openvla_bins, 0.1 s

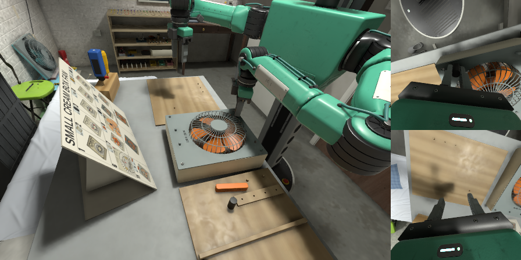R -70 -320 780, -8 74 67, 65 55 -53, 58. L 169 -75 711, -8 75 66, -16 65 -75, 18. Base. Camera 1302, 8 -74 -66

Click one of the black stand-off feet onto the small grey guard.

128 128 128 128 128 128 134 128 128 128 128 128 128 77 128 128 128
